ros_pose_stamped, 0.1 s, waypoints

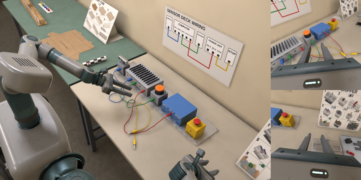R 610 -320 165, 78 0 -63, 0 -100 0, 45. L 601 284 160, 73 -46 -51, -54 -84 0, 45. Base. Camera 46 -562 1100, 42 60 -68, 81 -58 -1
right_pose: {position: {x: 0.6100, y: -0.3198, z: 0.1649}, orientation: {x: -0.903, y: -0.001, z: -0.429, w: 0.001}}
right_gripper: {position: 0.0448}
left_pose: {position: {x: 0.6012, y: 0.2841, z: 0.1605}, orientation: {x: 0.833, y: -0.243, z: 0.478, w: 0.138}}
left_gripper: {position: 0.0449}
base: {forward: 0.0000, left: 0.0000, turn_left: 0.000}

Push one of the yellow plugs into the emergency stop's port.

right_pose: {position: {x: 0.6103, y: -0.3207, z: 0.1645}, orientation: {x: -0.902, y: -0.002, z: -0.431, w: 0.001}}
left_pose: {position: {x: 0.5959, y: 0.2703, z: 0.1566}, orientation: {x: 0.806, y: -0.298, z: 0.480, w: 0.176}}
base: {forward: 0.0000, left: -0.0008, turn_left: 0.000}
